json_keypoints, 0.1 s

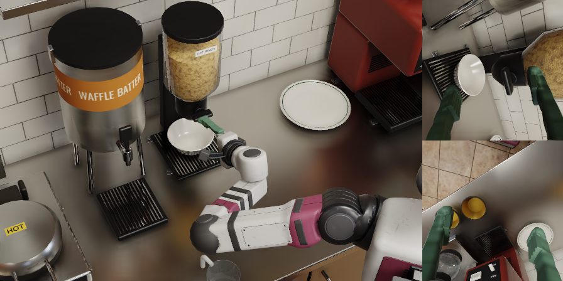R 526 5 445, 0 0 -100, 0 100 0, 100. L 360 591 226, 56 73 -38, 28 27 92, 89. Camera -866 238 1600, 65 18 -74, 30 -95 3
{"right": {"points": [525.7, 5.1, 565.4, 525.9, -54.8, 445.4, 525.9, 65.2, 445.4]}, "left": {"points": [292.5, 502.8, 272.5, 375.2, 605.4, 276.5, 344.6, 576.1, 176.1]}}

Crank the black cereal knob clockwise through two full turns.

{"right": {"points": [526.0, 5.2, 565.3, 526.3, -54.7, 445.3, 526.3, 65.3, 445.3]}, "left": {"points": [292.1, 501.1, 258.6, 376.4, 594.6, 267.5, 362.7, 581.3, 191.3]}}
